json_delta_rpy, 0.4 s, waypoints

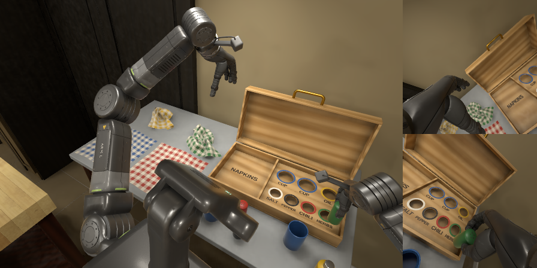R 530 -213 138, 0 0 -100, 99 11 0, 29, tips 15 24 124, 24 67 125, 6 68 125, -10 43 56, -22 42 51. L 550 223 390, 0 0 -100, -100 0 0, 96, tips 15 12 123, 21 -106 124, 4 -106 125, -13 -107 122, -28 -104 102. Base. Camera -24 -144 724, 61 49 -62, 62 -78 -1

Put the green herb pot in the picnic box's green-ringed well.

{"right": {"position": {"x": 42.7, "y": 16.9, "z": -23.5}, "rotation": {"roll": -0.4, "pitch": -0.1, "yaw": -0.4}, "grip": 0.15, "thumb": {"thumb_x": 2.0, "thumb_y": 19.0, "thumb_z": -5.0}, "index": {"index_x": -1.6, "index_y": -11.0, "index_z": -3.0}, "middle": {"middle_x": -0.2, "middle_y": -8.9, "middle_z": -3.0}, "ring": {"ring_x": -0.3, "ring_y": -0.2, "ring_z": 0.1}, "little": {"little_x": 0.7, "little_y": -0.9, "little_z": 0.9}}, "left": {"position": {"x": -0.6, "y": 0.0, "z": 0.4}, "rotation": {"roll": 0.0, "pitch": -0.1, "yaw": 0.0}}}
